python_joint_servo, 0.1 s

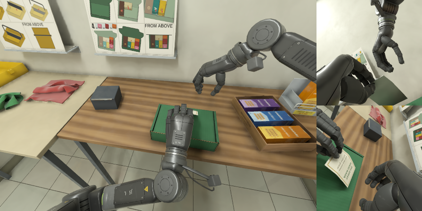R joints 105 31 -80 75 109 -71 -34, 588 -77 172, 6 -1 -100, 22 98 0, 32, tips 15 24 124, 21 70 125, 4 70 125, -12 70 121, -28 73 109. L joints 35 13 -64 123 -67 -69 66, 490 -10 142, 95 -4 -30, -30 1 -95, 0, tips 15 -44 122, 21 -55 125, 4 -56 124, -13 -54 121, -28 -55 109. Torso joints 187. Base. Head 11 34. Camera 160 16 475, 72 16 -68, 18 -98 -3
right.servo_j([1.837, 0.534, -1.394, 1.309, 1.900, -1.241, -0.597])
right.gripper.move(0.032)
right.move_thumb(0.015, 0.024, 0.124)
right.move_index(0.021, 0.070, 0.125)
right.move_middle(0.004, 0.070, 0.125)
right.move_ring(-0.012, 0.070, 0.121)
right.move_little(-0.028, 0.073, 0.109)
left.servo_j([0.618, 0.234, -1.117, 2.140, -1.175, -1.202, 1.154])
left.gripper.move(0.000)
left.move_thumb(0.015, -0.044, 0.122)
left.move_index(0.021, -0.055, 0.125)
left.move_middle(0.004, -0.056, 0.124)
left.move_ring(-0.013, -0.054, 0.121)
left.move_little(-0.028, -0.055, 0.109)
torso.move(0.187)
base.move(0.000, 0.000, 0.000)
head.move(0.187, 0.586)

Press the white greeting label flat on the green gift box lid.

right.servo_j([1.816, 0.506, -1.405, 1.345, 1.865, -1.197, -0.545])
right.gripper.move(0.031)
right.move_thumb(0.015, 0.023, 0.124)
right.move_index(0.021, 0.069, 0.125)
right.move_ring(-0.012, 0.071, 0.121)
right.move_little(-0.028, 0.072, 0.109)
left.servo_j([0.598, 0.246, -1.124, 2.103, -1.213, -1.184, 1.212])
left.move_thumb(0.016, -0.050, 0.120)
left.move_index(0.021, -0.051, 0.123)
left.move_middle(0.004, -0.055, 0.124)
